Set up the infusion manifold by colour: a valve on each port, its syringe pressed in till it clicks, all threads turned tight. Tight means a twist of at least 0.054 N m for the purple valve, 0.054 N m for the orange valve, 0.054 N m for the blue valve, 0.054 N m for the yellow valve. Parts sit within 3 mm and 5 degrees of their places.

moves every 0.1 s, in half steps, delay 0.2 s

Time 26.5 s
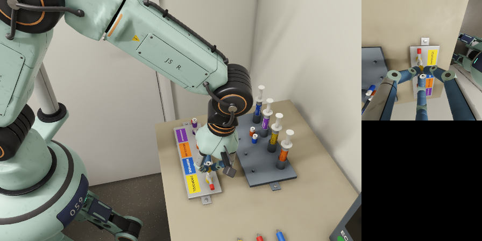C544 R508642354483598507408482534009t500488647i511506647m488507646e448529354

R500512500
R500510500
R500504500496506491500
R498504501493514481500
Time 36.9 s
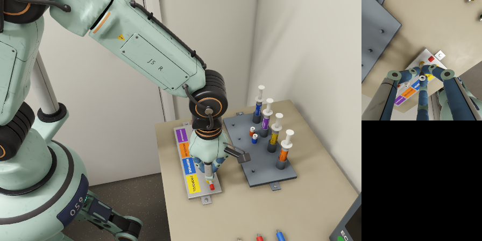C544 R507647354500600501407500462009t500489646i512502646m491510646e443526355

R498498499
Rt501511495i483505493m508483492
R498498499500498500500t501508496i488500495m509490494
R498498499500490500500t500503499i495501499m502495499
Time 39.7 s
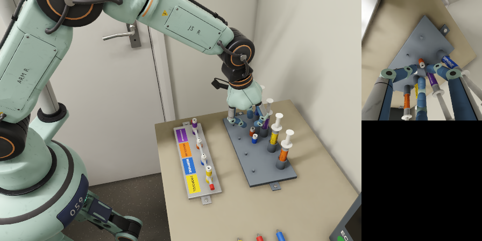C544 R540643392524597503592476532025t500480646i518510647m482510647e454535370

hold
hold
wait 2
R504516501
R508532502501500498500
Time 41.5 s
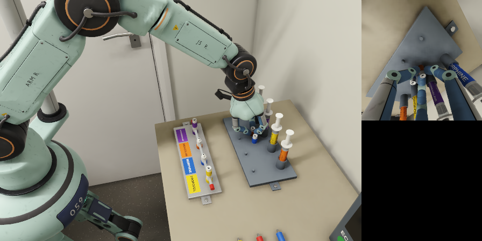C544 R542652392525597503591476533010t500487647i512507647m490506647e459541372

R476452496483418510500
R469460493482402512500i493496496
R461470491484398512500t500505497m507496496
R455478490488398513500
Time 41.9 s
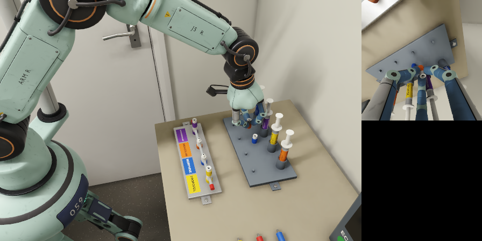C544 R538642391518598504568485571009t500487646i512507646m490506647e455536370

R453486489490396512500
R454492487493396511500
R452494487497398512500t500505498i493497497m506496497
R451496489499396512500
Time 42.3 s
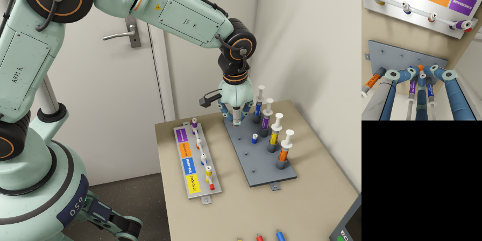C544 R528638389506600505499495600009t500487646i512506646m490506646e451532368

R453498491503398511500
R451500491505398512500
R451502489508398510500
R449504488512404510500
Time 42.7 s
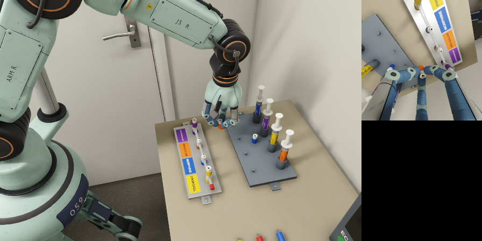C544 R517637386494600505429492570010t500487646i512507646m490506647e448530367

R449506490512416510500
R461506491507450506500
R474506495503480503500
R486504498
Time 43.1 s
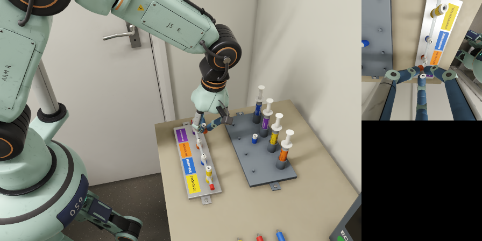C544 R507638384484599505403484516010t500487646i512507646m490506647e446528366

R494502498
hold
R498500499
hold
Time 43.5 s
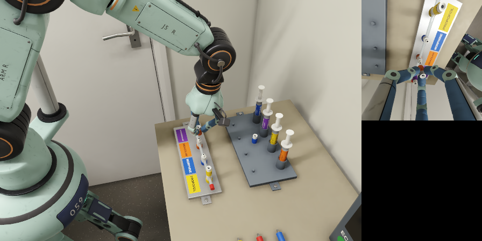C544 R503639384483598505402482507010t500487646i512507646m490506647e444526365

hold
hold
R502510501498500506500
R502518501499500510500
R502520501499500510500
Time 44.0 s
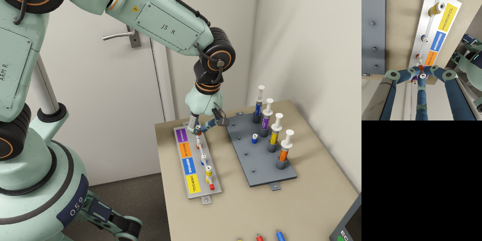C544 R503639383482598505402482508010t500487646i512507646m490506647e444526365

R502518501498500508500
R500516500498500506500
R500514500
R500512500
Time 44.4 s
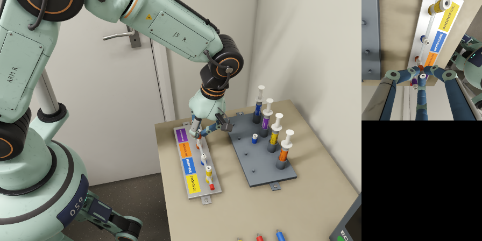C544 R503643384475597504404475508010t500487646i512507646m490506647e449530366

R500508500501500498500
R498504499498506491500
R498502499495514482500
R496500501494516478500
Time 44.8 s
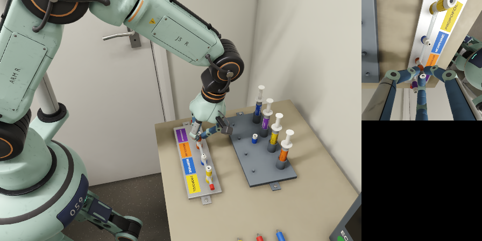C544 R503645384476597504403475508010t500487646i511507646m489506647e451532367

R496500501494516478500
R496502499496516478500
R498502499497518481500
R498500499497536489500
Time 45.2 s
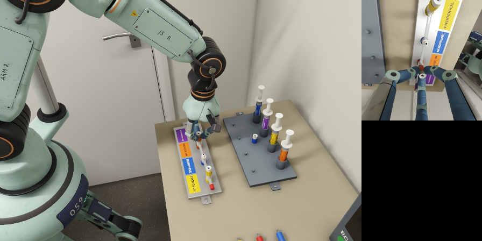C544 R502645384492600501403492521010t500487646i512506646m489506647e444527366

R501502498497558495500
R501502498498582499500
R501500498500602500500
R501502498500608500500
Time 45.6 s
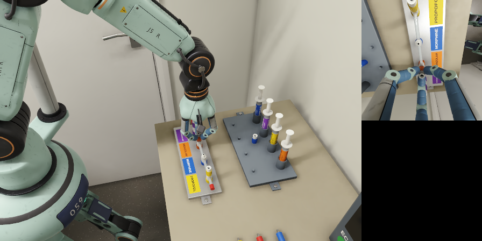C544 R502645384500600500415500553010t500487646i511506646m489506647e440524366

R499502498500610500500
R499502498499610502500
R499502498499608502500i495497497m506495496
R499502498499610502500
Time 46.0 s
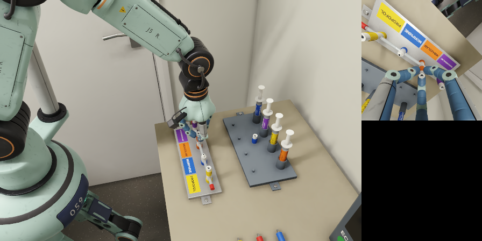C544 R502645384500600500471500596010t500487646i511506646m489506647e440524366

R498502499500608500500
R498502499500610500500
R496500499499610502500
R496502499501610502500
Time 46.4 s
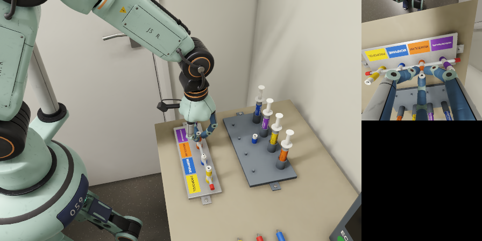C544 R502646383500600500559500581010t500487646i512506646m489506646e440524366

R498502499499610502500
R498500499499608502500
R498502501500610500500
R498502501500610500500
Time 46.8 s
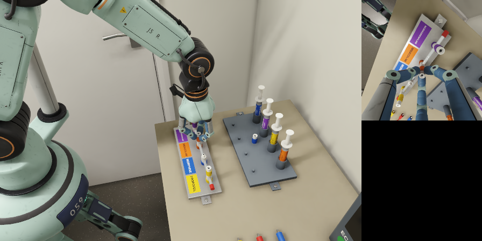C544 R502646383500600500599500511010t500487646i512507646m489506646e440524366

R498500501500610500500
R498500501499610502500
R499502502501610502500
R499502502502610501500
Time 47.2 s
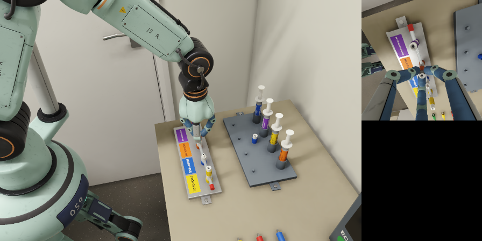C544 R502646384500600500581500442010t500487646i512507646m489506646e440524366

R499500502500610500500
R499500502499610502500
R500502500499608502500
R500500500500610500500
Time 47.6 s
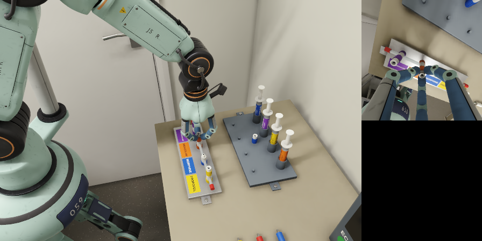C544 R502646384500600500502500400010t500487646i512506646m490506646e440524366

R502500501500608500500
R502500501500592500500
R500500500500568500500i493498497m505494497
R500500500500538500500
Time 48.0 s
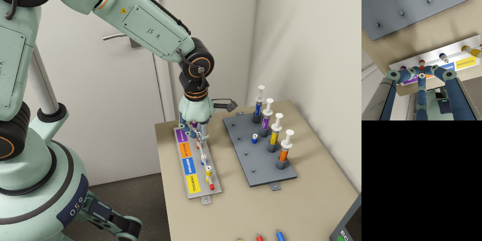C544 R502646384500600500429500430010t500487646i512506646m490506646e440524366

R500500500500514500500
hold
hold
R500500500500496500500t500504498i495498498m504497498
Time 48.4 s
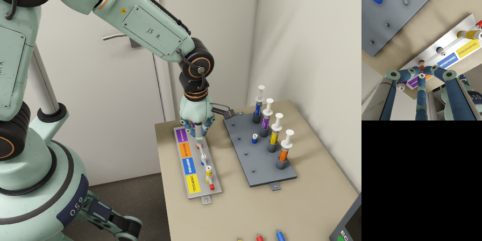C544 R502646384500600500414500450010t500487646i512507646m489506646e440524366

R500500500500492500500t500501499i498499499m501499499
R500500500500482500500t500499500i501501500m499501500
R500500500500472500500t500497500i503502500m497502500
R500502500500456500500t500496500i504502500m497502500
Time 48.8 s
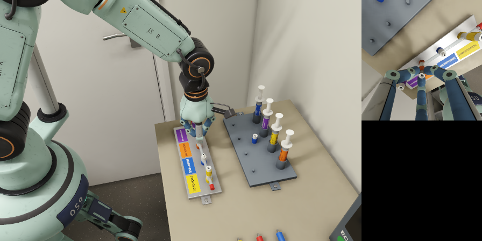C544 R502646384500600500416500446011t500486646i512507646m488506646e440524366

R500502500500440500500
R500500500500418500500m497502500
R500500500500400500500t500499500
R500500500501394498500t500499500
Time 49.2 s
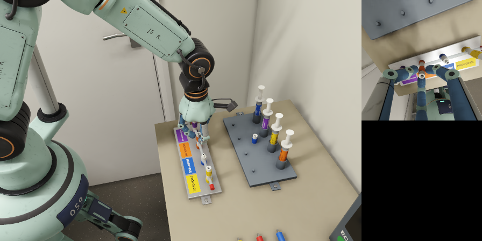C544 R502646384500600500443500418019t500482646i515509646m485508646e441524366

R501502498501390498500
R499502498500390500500
R500502500500392500500
R500500500500390500500
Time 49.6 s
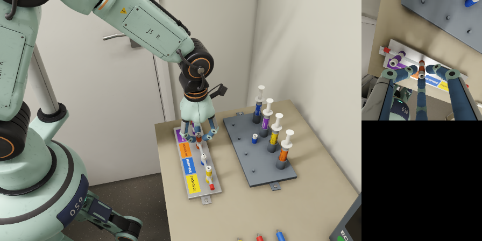C544 R502646383500600500521500402021t500481646i516509646m484509646e440524366

R501500498500390500500
R501500498500390500500
R500502500500390500500
R500502500500390500500
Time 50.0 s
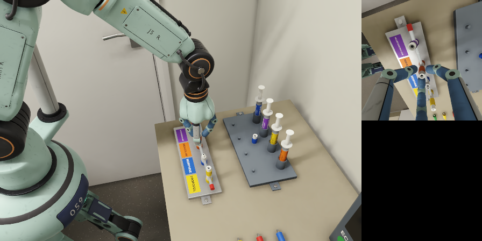C544 R502646383500600500586500450021t500481646i516509646m484509646e441524366

R500500500500392500500
R502500501500390500500
R502500501500390500500
R500502500500390500500
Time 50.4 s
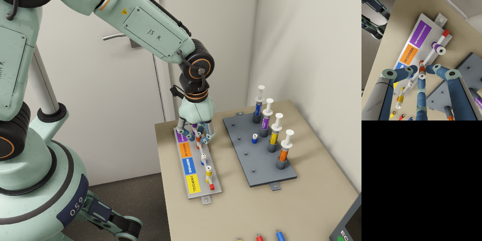C544 R502646383500600500595500530021t500481646i516509646m484509646e441524366

R500502500501390498500
R500502500501392498500
R500500500500392500500
R502500501500390500500
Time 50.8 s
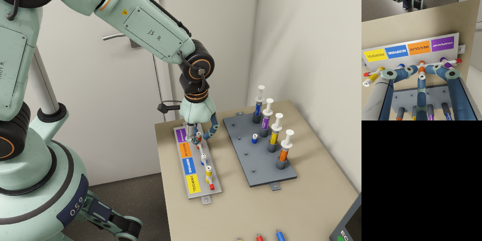C544 R502647383500600500550500586021t500481646i516509646m484509646e441524366

R502500501500394500500
R500502500500410500500
R500502500500430500500
R500500500500460500500
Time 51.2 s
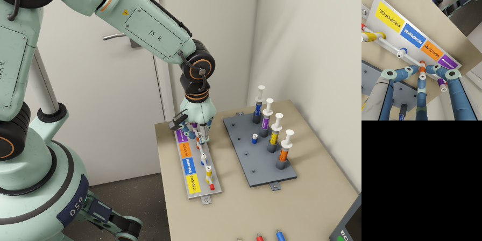C544 R503647383500600500464499593021t500481646i516509646m484509646e441524366

hold
hold
hold
R500500500500504500500t500504500i497498500m504498500
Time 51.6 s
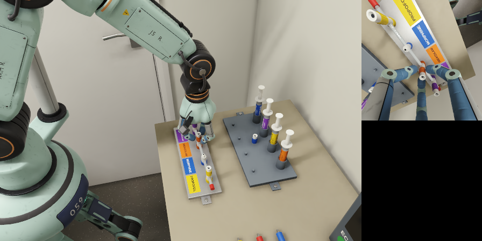C544 R503647383499600500442499581021t500481646i516509646m484509646e441525366

R500500500500506500500
R500500500500508500500t500504500m504498500
R500500500500514500500t500504500i497498500m504498500
R500500500500532500500t500504500i496498500m504498500
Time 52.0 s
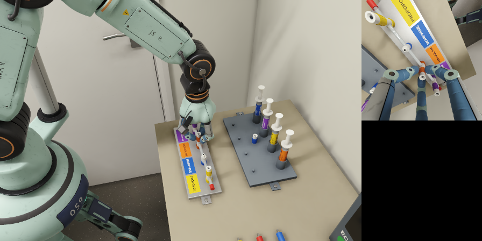C544 R503647383499600500444499583016t500484646i514508646m486508646e441525366

R500500500500554500500t500504500i500501500m501500500
R500500500500578500500t500501499i497499498m503498498
R500502500500594500500t500505497i492496496m508495495
R500502500500600500500t500509495i486493493m513492493
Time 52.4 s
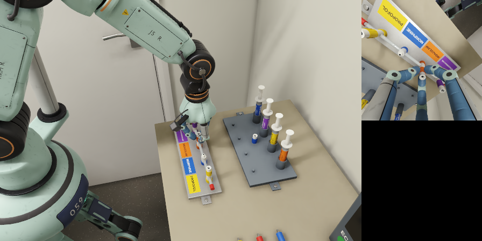C544 R502647383500600500473499596012t500488647i514507647m488507647e441524366

R500500500499602502500t500510495i486493492m513491492
R500500500499602502500m512492493
R500500500500602500500
R498500499500602500500i487495493
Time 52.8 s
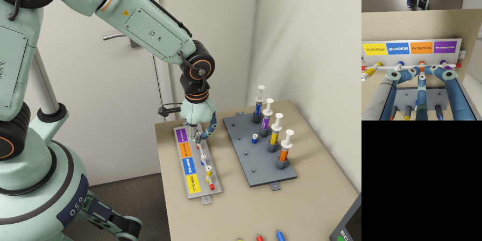C544 R502647383499600500546500589009t500488646i512506646m490506646e441525366

R500500500500602500500
R500500500500602500500
R500500500500602500500
R500500500500602500500
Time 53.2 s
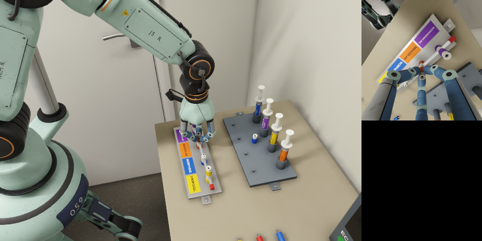C544 R502647383500600500595500531009t500488646i512506646m490506646e441525366

R500500500500602500500
R500500500500602500500
R500498500500602500500
R500500500502604501500
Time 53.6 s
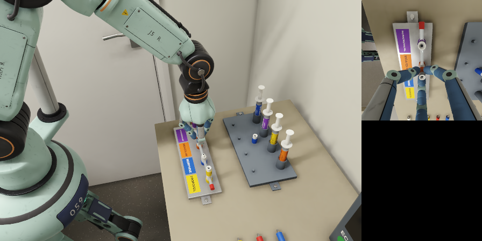C544 R502647383500600500593500464009t500488646i512506646m490506646e441524366

R500500500502600501500
R500498500499600502500
R502500501499602502500
R502500501500602500500
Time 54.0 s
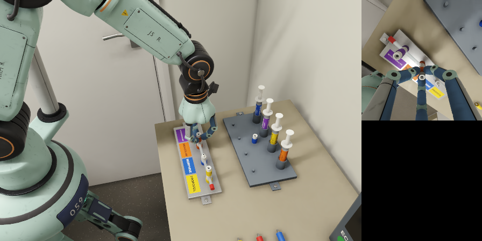C544 R502647384500600501532501405009t500488646i512506646m490506646e441524366

R502498501500602500500
R502500501500600500500i486496493m511491493
R502500499500600500500i485498493m510489493
R501498498500586500500
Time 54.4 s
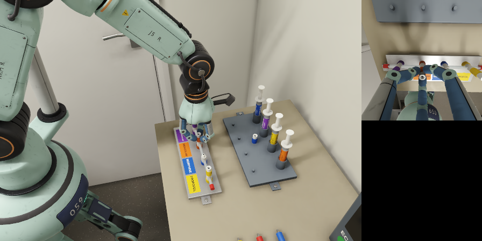C544 R502647384500600501457501410009t500488646i513503646m491508646e441525366

R501500498499566502500i484500493m508486493
R501500498499536502500
Ri483502493m507485493
R501498498498502499500
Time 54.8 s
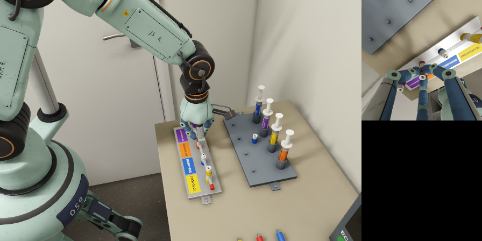C544 R502647384499600501415500447009t500488646i513502645m492509646e441525366

Rt501510495i484504494m507483492
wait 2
Rt501510495i485505494m507482492
hold
R498498499
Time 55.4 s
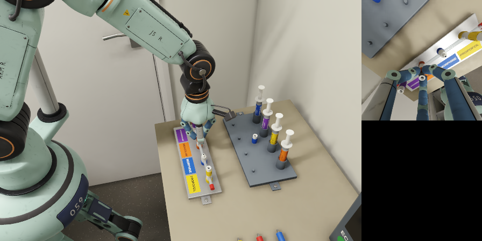C544 R502647384500600500414500449009t500488646i512503645m491509646e442525366

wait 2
R498498499500494500500t500505497i494500497m505493496
R498494499500488500500t500501500i500499500m501500500
R498482499501488498500t500498500i502501500m498501500
R502468501501486498500t500497500i503503500m496502500
R513460499501454496500t500494499i505505500m493502499
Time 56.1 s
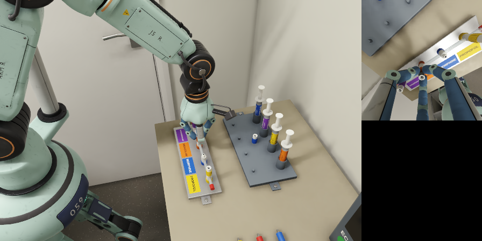C544 R502647384499600500416500446010t500487646i512503645m491509646e441525366

R525462499502420492500t500494500i504505501m494501500
R536474497501404490500i503504501
R544488498499400487500i501503501m498499501
R549496497495396486500
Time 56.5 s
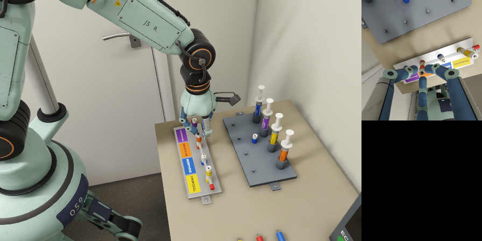C544 R505639383503600502441503419021t500481646i517507646m485511646e437522365

R549500497494396484500m499499500
R549504497494398484500
R547506496492400485500
R548508499488398484500
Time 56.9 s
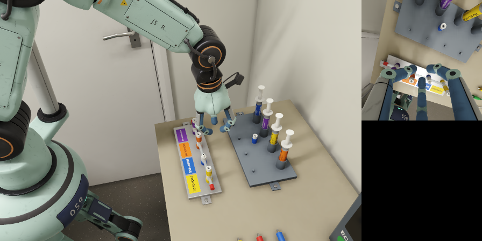C544 R516638383511599504514503401024t500480646i518510647m483510647e440524365

R548508501486398482500
R548508501484400481500
R546510500484402481500
R549512503483406481500
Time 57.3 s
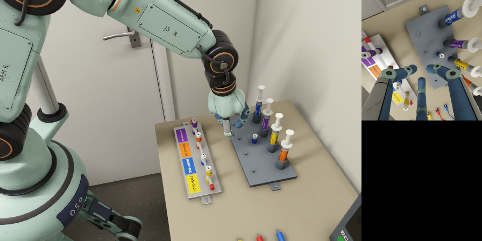C544 R526639383518598507579490440024t500480646i518510647m482510646e445527364

R548514505484418483500
R538512506489448489500
R524508503495480495500
R512504501
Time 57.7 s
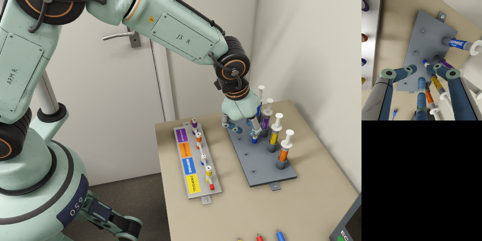C544 R537642383525596510597475505024t500480646i518510647m482510646e451532365

R506502502
hold
hold
R500500500
